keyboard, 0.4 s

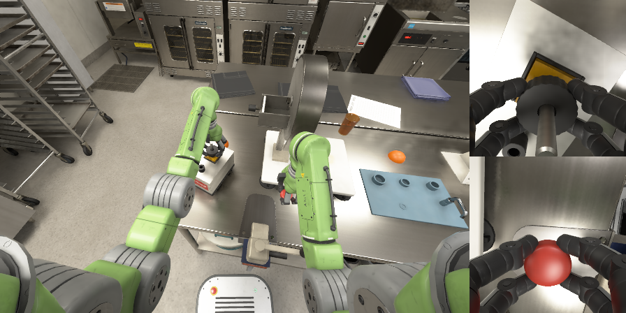R 184 610 292, 0 100 0, 1 0 -100, 15, tips 19 -15 146, 18 15 146, -18 17 145, -18 -17 145. L -94 614 494, 0 100 0, 100 0 -7, 33, tips 19 24 146, 18 -25 146, -18 -24 146, -18 22 146. Base. Head 0 53. Camera 770, 0 80 60, 100 0 0

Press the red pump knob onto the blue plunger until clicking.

R> x15 L> d1 f1 e35 x14 thumb 1 8 4 index -1 -10 6 middle -1 -10 6 ring -2 10 5
